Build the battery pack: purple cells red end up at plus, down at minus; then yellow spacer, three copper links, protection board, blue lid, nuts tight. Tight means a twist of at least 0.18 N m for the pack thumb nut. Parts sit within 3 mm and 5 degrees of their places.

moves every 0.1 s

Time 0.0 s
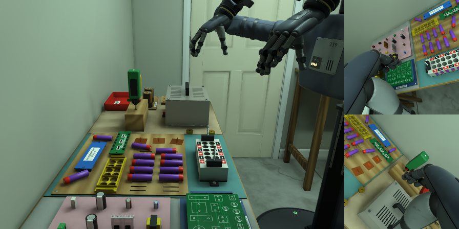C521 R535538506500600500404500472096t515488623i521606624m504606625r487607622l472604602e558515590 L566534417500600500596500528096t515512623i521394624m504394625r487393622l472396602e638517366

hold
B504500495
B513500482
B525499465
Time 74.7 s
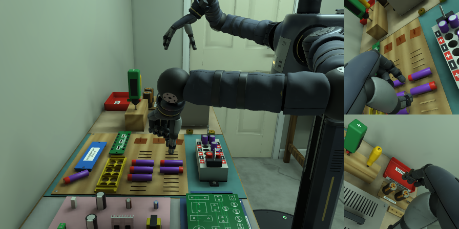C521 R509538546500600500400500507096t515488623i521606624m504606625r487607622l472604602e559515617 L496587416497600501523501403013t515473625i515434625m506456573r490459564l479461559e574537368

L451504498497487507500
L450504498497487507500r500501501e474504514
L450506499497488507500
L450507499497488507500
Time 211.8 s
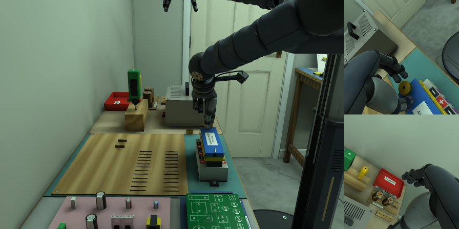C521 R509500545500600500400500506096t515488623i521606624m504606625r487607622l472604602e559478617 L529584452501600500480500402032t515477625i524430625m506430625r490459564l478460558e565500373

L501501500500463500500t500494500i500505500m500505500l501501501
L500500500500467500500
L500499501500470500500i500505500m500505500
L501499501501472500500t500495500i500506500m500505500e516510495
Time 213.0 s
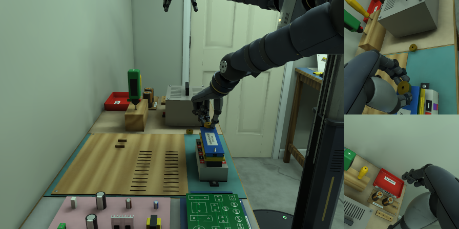C521 R509500546500600500400500507096t515488623i521606624m504606625r487607622l472604602e559478617 L529585452500600500552500414018t515471624i524439625m507436625r491459563l479461557e575501368

L499500499500524500500
L499500499500528500500i499505499r499500497l500500498
L499500500500531500500t499487497m499507498r499500497l500500498
L500500500500535500500t499486496i499507498m499508497l500500498e479500511
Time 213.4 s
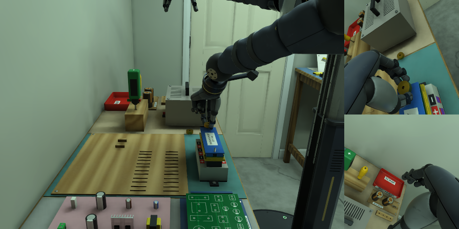C521 R509500546500600500400500507096t515488623i521606624m504606625r487607622l472604602e559478617 L529585451501600500515500401018t516470624i524438626m507436625r490460560l479461554e570500370

L500500500500539500500t499485496r500499497l500499498
L499500501500545500500l500499498
L499500501500549500500e466505523
L499500501500550500500r500499499l500499499
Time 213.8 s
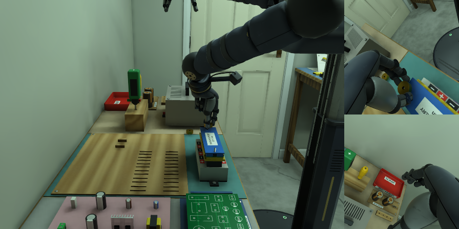C521 R509500545500600500400500507096t515488623i521606624m504606625r487607622l472604602e559478617 L529585451500600500452500412018t516470625i524439625m506437625r490459557l479459552e559501377

L499500501500550500500
L500500501500550500500
L500500502499551500500t498485495r500499499e468500533
L500500502499551500500
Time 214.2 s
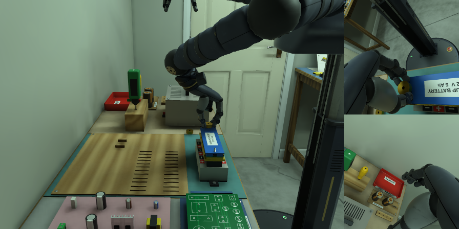C521 R509500545500600500400500507096t515488623i521606624m504606625r487607622l472604602e559478617 L529585451500600500405500467018t516471625i524439625m506437625r490458556l478459551e545503390

L500500502499551500500
L501499502499551500500e478496530
L501499502499551500500
L501500502499550500500t497485496
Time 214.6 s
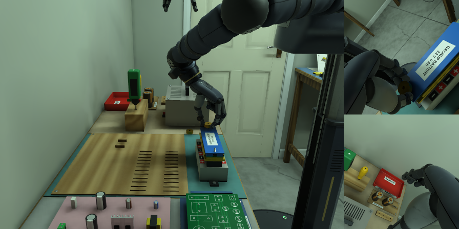C521 R508500545500600500400500507096t515488623i521606624m504606625r487607622l472604602e559478617 L529585451500600500409500540018t516471624i524439625m506437625r490457556l478459551e536502402

L501500502500547500500t497489497i499505498m500505498e488494520
L501499502500535500500t499497500i500501500m500501500
Lt500501500i500499500m500499500
L502500501500486501500t500503500i500498500m500498500
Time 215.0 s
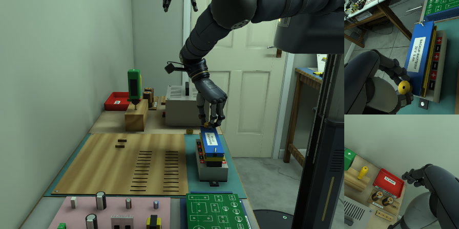C521 R509500546500600500400500507096t515488623i521606624m504606625r487607622l472604602e559478617 L529584451501600500438500579020t517471625i525437626m506436626r490457556l478459551e532500408

L501501501500461501500t499504500i500497500m500497500
L501501500500450500500t499504500i500496500m500496500r500500501e512506480
L500500500500448500500t499504500i499493500m500496500r500502503l500501504
L500500499500449500500t499502500i499495500r500502506l500501503
